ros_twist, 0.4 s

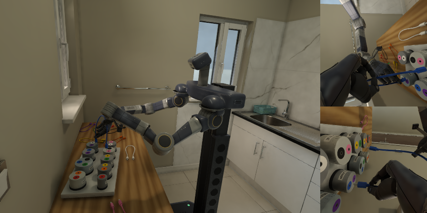R 681 -126 993, 78 23 -58, -20 97 12, 0, tips 15 37 124, 17 52 126, 6 45 63, -10 42 56, -22 42 51. L 615 -44 1111, 53 -57 -63, 72 70 -2, 0, tips 18 -39 107, 19 -53 108, 6 -45 62, -10 -43 56, -22 -42 51. Base. Camera 594 1002 1504, -27 -93 -26, -96 26 6

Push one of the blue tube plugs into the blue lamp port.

right_twist: {linear: {x: 0.091, y: 0.042, z: -0.029}, angular: {x: 0.00, y: -0.01, z: -0.04}}
right_gripper: {position: 0.000}
right_thumb: {thumb_x: -0.003, thumb_y: -0.021, thumb_z: 0.012}
right_index: {index_x: -0.006, index_y: 0.021, index_z: 0.012}
right_middle: {middle_x: 0.000, middle_y: 0.000, middle_z: 0.000}
right_ring: {ring_x: 0.000, ring_y: 0.004, ring_z: -0.001}
right_little: {little_x: 0.000, little_y: 0.000, little_z: 0.000}
left_twist: {linear: {x: 0.079, y: 0.096, z: -0.043}, angular: {x: -0.30, y: -0.32, z: -0.12}}
left_gripper: {position: 0.000}
left_thumb: {thumb_x: 0.000, thumb_y: 0.000, thumb_z: 0.000}
left_index: {index_x: 0.000, index_y: 0.000, index_z: 0.000}
left_middle: {middle_x: 0.000, middle_y: 0.000, middle_z: 0.000}
left_ring: {ring_x: 0.000, ring_y: 0.000, ring_z: 0.000}
left_little: {little_x: 0.000, little_y: 0.000, little_z: 0.000}
cmd_vel: {linear: {x: 0.000, y: 0.000}, angular: {z: 0.000}}
